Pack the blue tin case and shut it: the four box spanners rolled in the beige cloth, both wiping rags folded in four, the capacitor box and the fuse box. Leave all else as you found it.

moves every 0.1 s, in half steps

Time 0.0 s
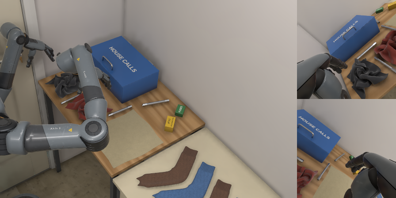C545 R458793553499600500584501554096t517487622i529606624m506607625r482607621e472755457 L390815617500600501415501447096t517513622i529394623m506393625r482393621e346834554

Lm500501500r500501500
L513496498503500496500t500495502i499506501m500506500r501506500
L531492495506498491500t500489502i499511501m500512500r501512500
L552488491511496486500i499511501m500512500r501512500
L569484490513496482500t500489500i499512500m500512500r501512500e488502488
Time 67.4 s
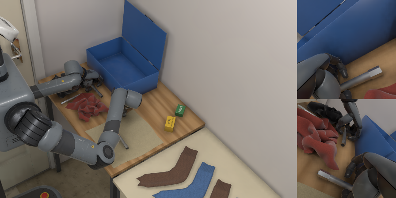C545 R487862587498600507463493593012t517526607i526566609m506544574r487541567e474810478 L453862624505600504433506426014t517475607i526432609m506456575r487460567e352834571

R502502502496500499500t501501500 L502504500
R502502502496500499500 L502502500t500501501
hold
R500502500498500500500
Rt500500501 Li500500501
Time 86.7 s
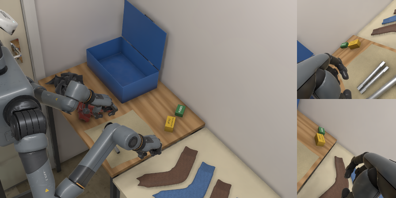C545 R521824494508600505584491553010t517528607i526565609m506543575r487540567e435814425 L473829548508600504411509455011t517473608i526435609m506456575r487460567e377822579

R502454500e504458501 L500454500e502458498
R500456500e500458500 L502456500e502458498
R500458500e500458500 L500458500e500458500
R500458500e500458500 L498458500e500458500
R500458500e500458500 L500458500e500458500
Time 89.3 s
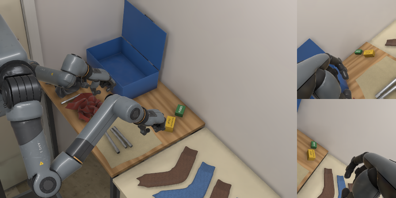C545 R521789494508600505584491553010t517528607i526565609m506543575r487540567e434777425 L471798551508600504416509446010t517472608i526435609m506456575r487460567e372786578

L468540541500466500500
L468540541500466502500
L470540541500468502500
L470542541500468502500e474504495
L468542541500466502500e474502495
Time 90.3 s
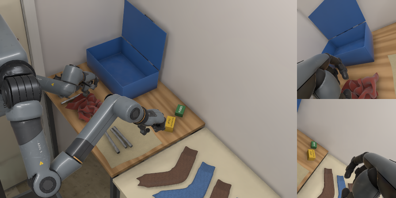C545 R521789494508600505584491553010t517528607i526565609m506543575r487540567e434777425 L453821576503600505467506406010t517472608i526435609m506456575r487460567e357789572

L470540541500466500500
L468540541500466502500
L469540539500468502500
L471536538500468500500e497502493
L472530534502466500500e501502492
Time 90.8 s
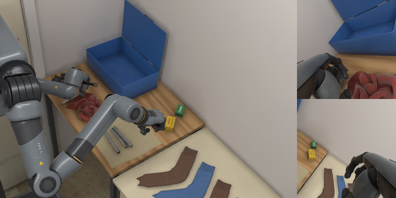C545 R521789494508600505584491553010t517528607i526565609m506543575r487540567e434777425 L445832587501600505499505400010t517472608i526435609m506456575r487460567e354789569

L471526527502466502500
L474520522500468502500
L474516518500468500500
L474514518500466500500
L474514518500466500500
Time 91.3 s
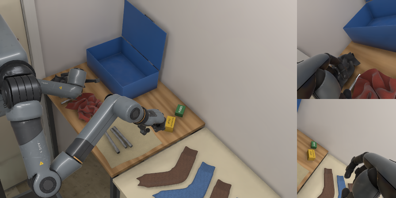C545 R521789494508600505584491553010t517528607i526565609m506543575r487540567e434777425 L438837593499600505527505404010t517472608i526435609m506456575r487460567e355790564

L474514518500468500500
L474516518502466502500
L474516518502466500500
L474514518500468500500
L474514518500468500500e511500496
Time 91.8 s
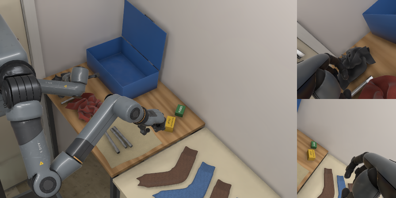C545 R521789494508600505584491553010t517528607i526565609m506543575r487540567e434777425 L431842598498600505556505417010t517472608i526435609m506456575r487460567e358790560

L474516518500466502500
L476520518500466502500
L481526515500472500500
L488534508500484500500
L493536503
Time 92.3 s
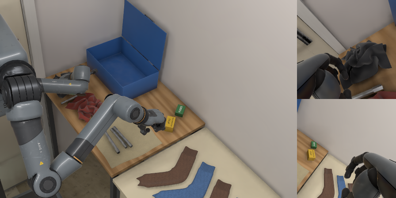C545 R521789494508600505584491553010t517528607i526565609m506543575r487540567e434777425 L425848602496600503577505437010t517472608i526435609m506456575r487460567e362790558

L498522502
hold
L500500500
hold
L500502500
L502506498
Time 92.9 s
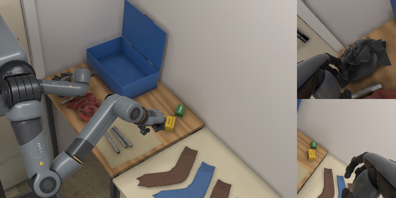C545 R521789494508600505584491553010t517528607i526565609m506543575r487540567e434777425 L425852603496600503578505437010t517472608i526435609m506456575r487460567e362790558

L505512497
L507516493
L507520493
L507522493
L505522495
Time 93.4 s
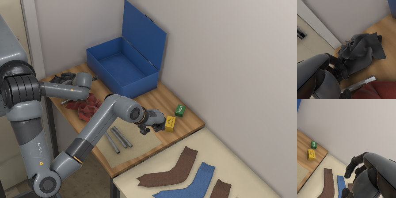C545 R521789494508600505584491553010t517528607i526565609m506543575r487540567e434777425 L427857601496600503578505437010t517472608i526435609m506456575r487460567e365790558

L502522498
L500524500
L500520500
L500512500
L498508500
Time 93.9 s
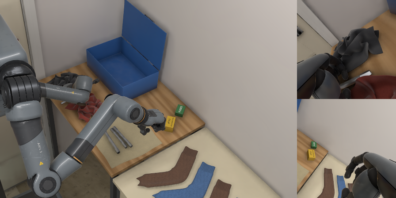C545 R521788494508600505584491553010t517528607i526565609m506543575r487540567e434777425 L427861601496600503578505437009t517471607i526435609m506456575r487460567e367790558

Lt501501501
L498506502
hold
L498504502t501502502
L497496504
L497492504
hold
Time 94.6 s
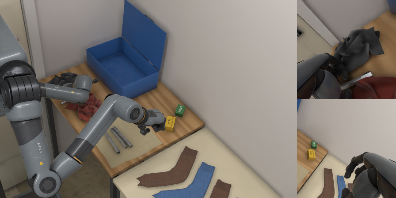C545 R521789494508600505584491553010t517528607i526565609m506543575r487540567e434777425 L427861601496600503578505437010t518472608i526435609m506456575r487460567e366790558

L500496500t499500500
hold
hold
Lt500496499i500503500
Lt501498499i500502499m500500499
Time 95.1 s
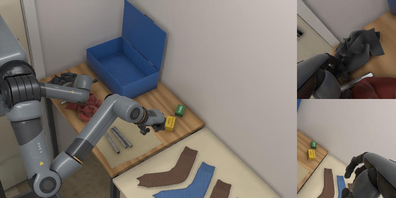C545 R521788494508600505584491553010t517528607i526565609m506543575r487540567e434777425 L427860601496600503578505437008t517471608i525436609m506456575r487460567e366790558

Lt501496498i500503498m500500497r500500497
Lt500502500i500501500m500501500r500501500
Lt500499500i500502500m500501500r500500499
Lt500499500i500502500m500500497r500500498
Lt500499501i500500501m500499501r500500501
Lt500499500i500501500m500500501
Lt500497499i500503499m500500499r500500499
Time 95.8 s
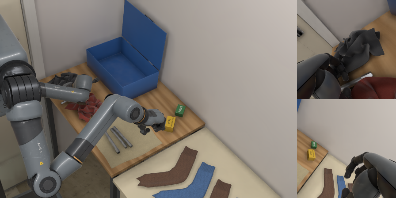C545 R521789494508600505584491553010t517528607i526565609m506543575r487540567e434777425 L427860601496600503578505437005t518469608i525439608m506456574r487460566e366790558

Lt499499500i500499500m500500501r500500501
Li500499501
Lt500501501i500498501r500500502
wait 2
L498504502
L498508502
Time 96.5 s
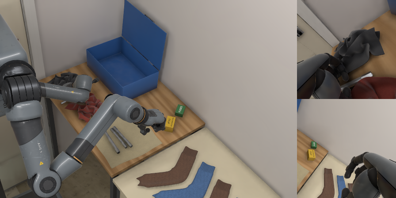C545 R521789494508600505584491553010t517528607i526565609m506543575r487540567e434777425 L427861601496600503578505437004t518469608i525439609m506456575r487460567e366790558

L500510502
L500508500
hold
Lt500501501
hold
L498506502
Lt500502501
L498504502t500502502
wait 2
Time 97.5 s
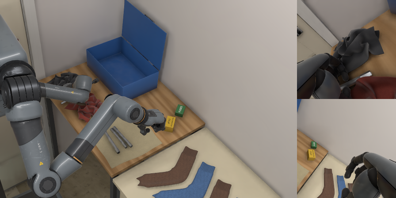C545 R521789494508600505584491553010t517528607i526565609m506543575r487540567e434777425 L427861601496600503578505437004t517468607i525439609m506456575r487460567e366790558

Lt500498501i500503500
L500504500t500496501i500505500
hold
Lt500501501i500501500
Lt501499499i500503498m500500499r500500499
Lt501497499i500504498m500500497r500500497
hold
Lm500500497r500500497
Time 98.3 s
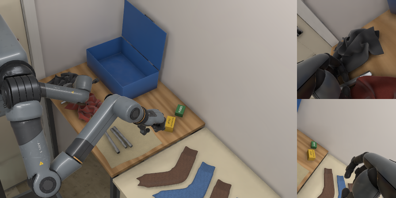C545 R521788494508600505584491553010t517528607i526565609m506543575r487540567e434777425 L427861601496600503578505437001t517466607i525442609m506456572r487460564e366790558

Lm500500497r500500497
Lm500500497r500500497
Lm500500497r500500497
L498502502
L498496502i500504498m500500497r500499498
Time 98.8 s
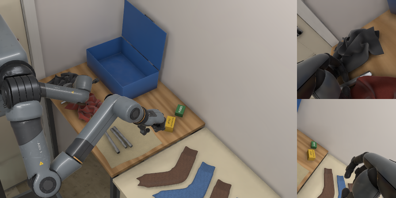C545 R521788494508600505584491553010t517528607i526565609m506543575r487540567e434777425 L427861601496600503578505437001t517466607i525442609m506456568r487460560e366790558

L497488504
L497482504e491500506
L497480504t501497499m500499498r500499499
L498482502
L498482502
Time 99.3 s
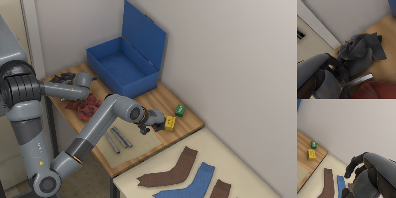C545 R521788494508600505584491553010t517528607i526565609m506543575r487540567e434777425 L426857602496600503578505437000t517466607i525443609m506455565r487458558e364790559

L499482504
L499482504
L500482502
L498484502
L498490502
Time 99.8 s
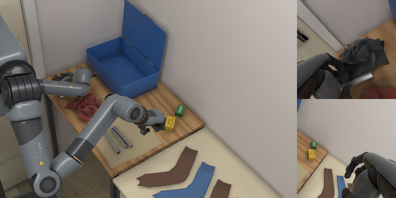C545 R521789494508600505584491553010t517528607i526565609m506543575r487540567e434777425 L426852603496600503578505437000t518466607i525443609m506455565r487458558e363790559

hold
hold
L504488501500506500500
L508476499500514500500
L511466496500524500500
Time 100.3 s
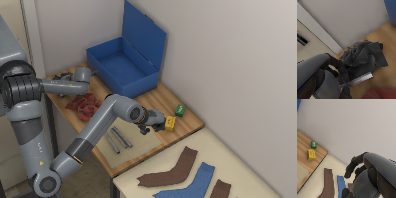C545 R521789494508600505584491553010t517528607i526565609m506543575r487540567e434777425 L427849603496600503574505433000t518466607i525443609m506455565r487458558e362790559

L516464491500528500500
L524470482500530500500
L531482475500530500500
L538492468500530500500
L541496465500530498500e504500511
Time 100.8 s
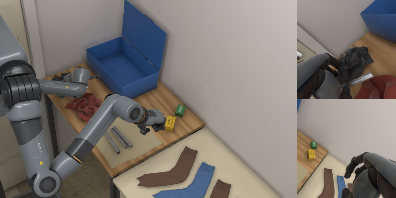C545 R521788494508600505584491553010t517528607i526565609m506543575r487540567e434777425 L433843598497600504555505417000t518466607i525443609m506455565r487458558e360790560

L541498465500530498500
L539498464500530500500
L539498462500530500500
L541498463498530500500
L541498465498530500500
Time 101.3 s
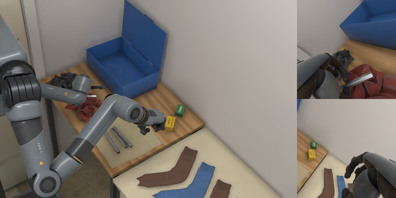C545 R521788494508600505584491553010t517528607i526565609m506543575r487540567e434777425 L445842587498600505527506404000t518466607i525443609m506455565r487458558e362790562

L539498462500532500500
L539498464500530498500
L539500464498530498500
L539500464498530500500
L539498462498530500500e516498511
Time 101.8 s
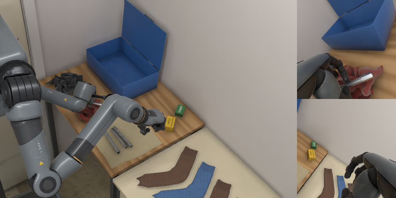C545 R521788494508600505584491553010t517528607i526565609m506543575r487540567e434777425 L456842577500600506498506400000t518466607i525443609m506455565r487458558e366790563

L540500458498530498500e518498511
L540504456500530498500
L539508452500530500500
L537510450498528500500
L536510447498528498500
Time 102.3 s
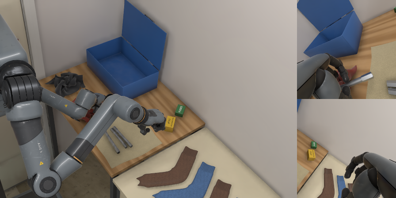C545 R521788494508600505584491553010t517528607i526565609m506543575r487540567e434777425 L466844564501600505470505405000t518466607i525443609m506455565r487458558e372789564

L537508450498528498500
L537510450498528498500
L537510450498530498500
L537510450498530500500
L537510450498528500500e531490499
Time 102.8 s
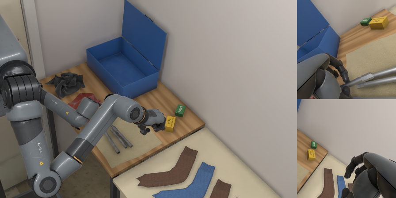C545 R521788494508600505584491553010t517528607i526565609m506543575r487540567e434777425 L477846550503600504445505417000t518466607i525443609m506455565r487458558e378787562

L535518451498524498500e534488502
L530526457498520498500e539486507
L522530469498512500500e537486509
L511528484e531488508
L503516492e515492505
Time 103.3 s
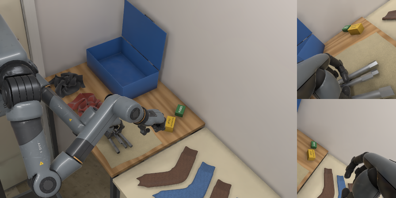C545 R521789494508600505584491553010t517528607i526565609m506543575r487540567e434777425 L484854540504600503433505426000t518466607i525443609m506455565r487458558e388784563

L500504498
hold
hold
L500506500
L500514500e508498503
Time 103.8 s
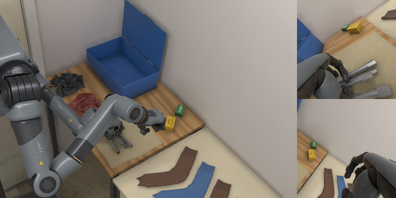C545 R521788494508600505584491553010t517528607i526565609m506543575r487540567e434777425 L484855540504600503433505426000t518466607i525443609m506455565r487458558e389783563

L498516498e511496508
L498514500e509496506
L498508500e506496503
L500502500
hold
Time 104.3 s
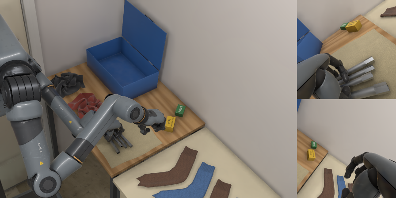C545 R521788494508600505584491553010t517528607i526565609m506543575r487540567e434777425 L484858540504600503433505426000t518466607i525443609m506455565r487458558e391782564

hold
Lt500497499i500503499
Lt500499500i500501500
Lt500501500i500499500
hold
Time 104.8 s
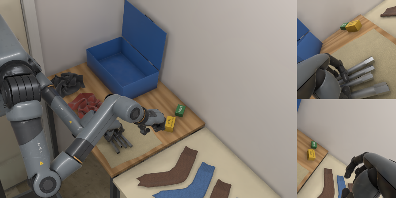C545 R521789494508600505584491553010t517528607i526565609m506543575r487540567e434777425 L484858539504600503433505426000t517466607i525443609m506455565r487458558e391782564

Lt500503500i500498499
Lt500503500i500497500
Lt500504500
Li500498500
Lt500503501
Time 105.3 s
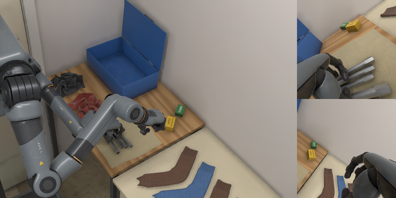C545 R521789494508600505584491553010t517528607i526565609m506543575r487540567e434777425 L484858540504600503433505426005t518469607i525440609m506455565r487458558e391782564

hold
hold
hold
L500484500e503498515
L498466502e503496531
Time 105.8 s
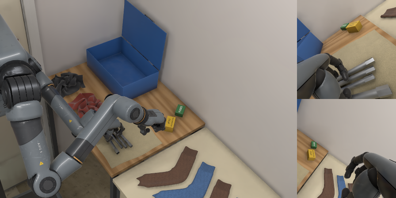C545 R521789494508600505584491553010t517528607i526565609m506543575r487540567e434777425 L483855539504600503433505426007t517471608i525439608m506455565r487458558e391782565

L488452510500506500500t500499500i500499500m500501503r500501503e488498547
L476448520500514502500m500501506r500501505e471502558
L464450530499518504500m500501507r500501506
L457456535497520504500m500500506r500501505e445504559
L455458537497522504500m500500504
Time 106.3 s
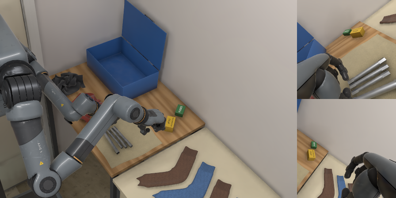C545 R521788494508600505584491553010t517528607i526565609m506543575r487540567e434777425 L475842546503600501423502437006t518470608i525438608m506456572r487460565e382782581

L455462535499522504500m500500503r500500502
L465468528499518504500
L474476522500514502500r500500501
L486488512
hold
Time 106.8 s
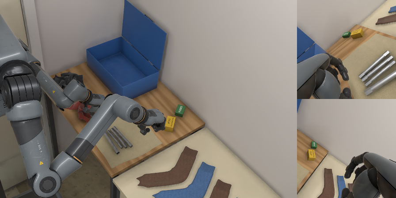C545 R521788494508600505584491553010t517528607i526565609m506543575r487540567e434777425 L467836552501600500415501447006t518470608i525438608m506456575r487460567e372780592

L500500498
hold
hold
Le485514479
Le470528454
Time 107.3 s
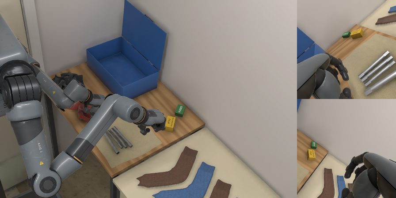C545 R521789494508600505584491553010t517528607i526565609m506543575r487540567e434777425 L467836552501600500415501447006t518470608i525438608m506456575r487460567e371782590

L498500500e464530441
L498500500500500500500e464526437
L498502502e467524435
Le477516449
hold
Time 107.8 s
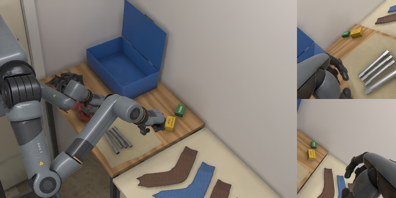C545 R521788494508600505584491553010t517528607i526565609m506543575r487540567e434777425 L467836552500600500415500447006t518470608i525438608m506456575r487460567e362788574

hold
hold
Li500499501
Lt499504506i500493508m500500507r500500502
Lt499515513i502478516m500492526r501502516
Lt499532515i503464514m500466545r499483544
